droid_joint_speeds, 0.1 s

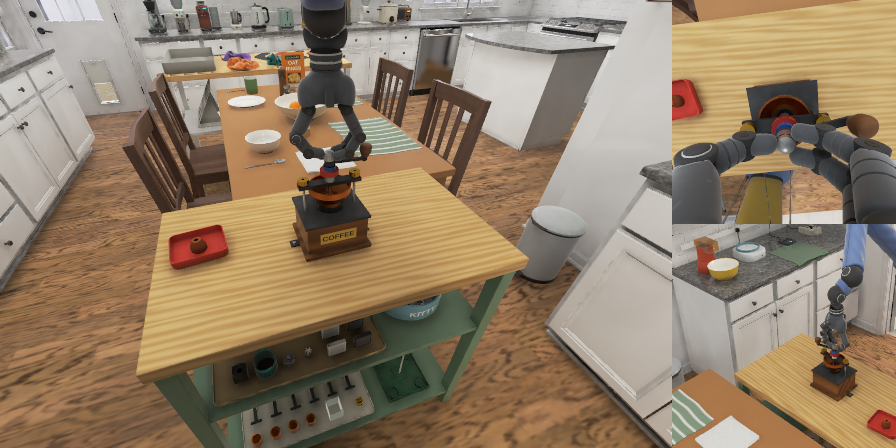R joints 142 10 -135 99 -50 45 -103, 762 -16 225, 0 0 -100, 12 -99 0, 14, tips 0 -19 157, 15 17 160, -15 17 160. Torso joints 498. Base. Head -3 38. Camera 143 -7 526, 79 -3 -62, -4 -100 0

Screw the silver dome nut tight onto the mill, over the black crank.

[-0.20, 0.15, 0.32, -0.05, -0.43, -0.13, 1.78, 1.00, 0.000, 0.000, 0.000, 0.000, 0.000, 0.000, 0.000, 0.000, 0.000, 0.000, 0.000, 0.000, 0.00, 0.00, 0.00]
